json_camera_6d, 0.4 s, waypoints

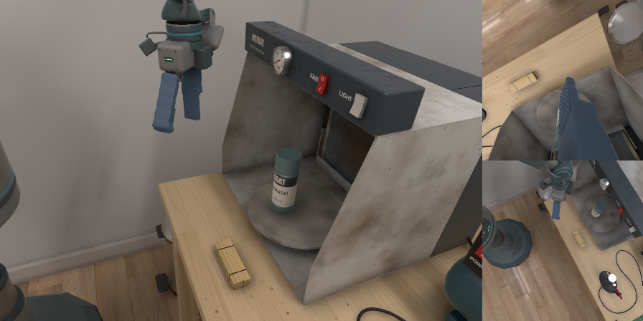R -101 -93 683, -1 85 53, 37 -49 79, 90. Camera 554, 4 -84 -54
{"arm": {"position": [-0.101, -0.093, 0.683], "rotation": [-0.931, -0.202, 0.306, 0.366, -0.490, 0.791], "gripper": 0.090}}

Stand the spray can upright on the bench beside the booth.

{"arm": {"position": [-0.059, -0.065, 0.732], "rotation": [-0.920, 0.065, 0.387, 0.305, -0.502, 0.809], "gripper": 0.074}}
